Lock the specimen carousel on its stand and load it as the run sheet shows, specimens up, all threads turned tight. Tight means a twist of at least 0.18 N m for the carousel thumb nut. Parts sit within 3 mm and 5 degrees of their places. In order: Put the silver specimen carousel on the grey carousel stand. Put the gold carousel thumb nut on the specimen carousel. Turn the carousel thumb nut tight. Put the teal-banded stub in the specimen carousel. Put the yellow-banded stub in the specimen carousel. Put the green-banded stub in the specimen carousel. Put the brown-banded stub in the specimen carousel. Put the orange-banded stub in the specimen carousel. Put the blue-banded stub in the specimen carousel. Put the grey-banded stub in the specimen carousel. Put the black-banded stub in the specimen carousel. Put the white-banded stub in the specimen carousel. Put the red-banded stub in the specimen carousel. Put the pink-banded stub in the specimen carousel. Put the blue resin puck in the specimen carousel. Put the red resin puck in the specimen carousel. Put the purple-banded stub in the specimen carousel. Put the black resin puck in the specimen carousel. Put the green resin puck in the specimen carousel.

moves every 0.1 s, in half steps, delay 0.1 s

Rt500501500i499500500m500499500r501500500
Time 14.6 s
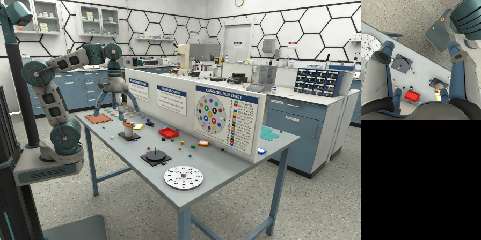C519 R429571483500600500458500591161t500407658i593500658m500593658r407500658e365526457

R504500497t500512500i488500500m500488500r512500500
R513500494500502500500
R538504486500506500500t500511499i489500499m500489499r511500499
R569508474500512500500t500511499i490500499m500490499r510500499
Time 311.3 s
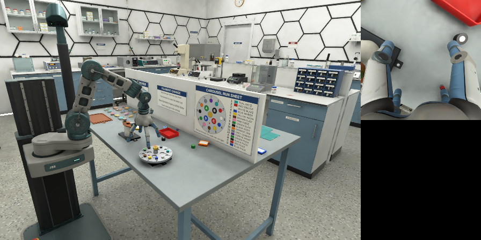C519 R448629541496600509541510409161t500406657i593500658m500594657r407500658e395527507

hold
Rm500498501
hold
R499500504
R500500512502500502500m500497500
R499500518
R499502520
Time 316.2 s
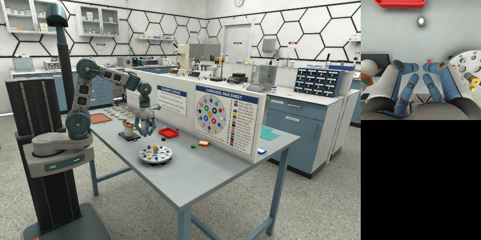C519 R452618532500600500491500400021t500481658i520500658m500520658r480500658e390526507

R509500468500532498500
R504500485500514498500
hold
R500500500
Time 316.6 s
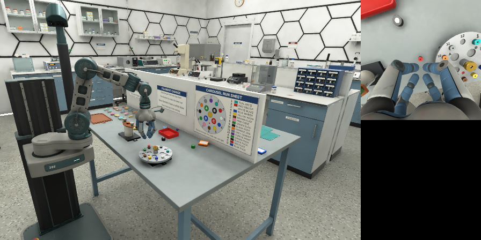C519 R454618525501600500465500406021t500481658i520500658m500520658r480500658e390525505

R500500500500500500500
hold
hold
R507506505
R512514508500500502500
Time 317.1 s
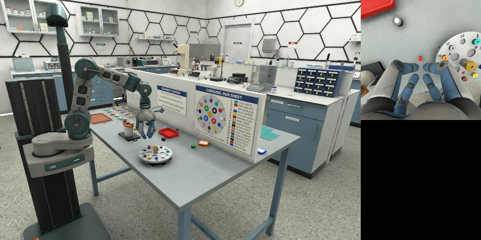C519 R454618525501600500465500406021t500481658i520500658m500520658r480500658e390525505

R513532508
R511550506
R505558503
R500556502
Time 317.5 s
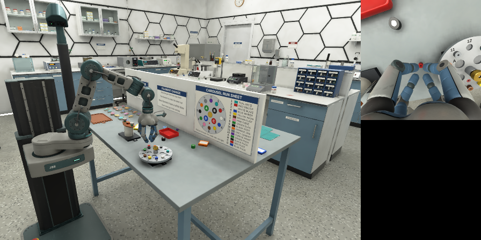C519 R457626526499600500465500406021t500481658i520500658m500520658r480500658e396527507

R500540500
R500522500
hold
hold
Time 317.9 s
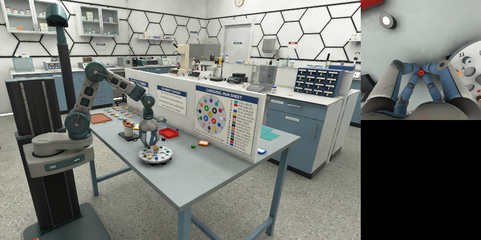C519 R457634526500600500465500406021t500481658i520500658m500520658r480500658e400529508

hold
Rt500505500i494500500m500494500r506500500
hold
Rt500505500i494500500m500494500r506500500
Rt500501500m500499500
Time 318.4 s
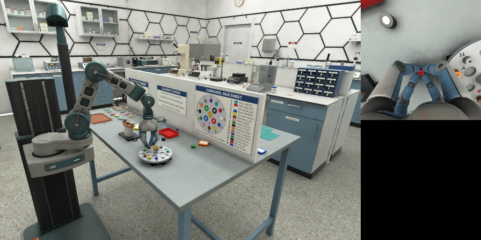C519 R457634526500600500465500406014t500484658i516500658m500516658r484500658e400529508

Rt500503498i494500497m500494497r506500497
Rt500506496i490500494m500490494r510500494
Rt500507496i489500494m500490494r510500494
Rt500506497i490500495
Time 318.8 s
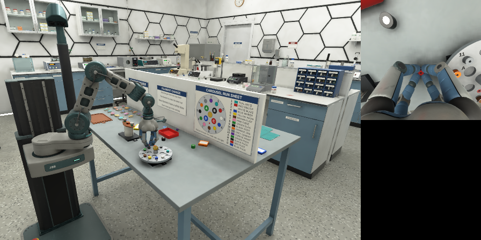C519 R457634526500600500465500406012t500485658i515500658m500515658r485500658e400529508

hold
Rm500491496
hold
R500498500
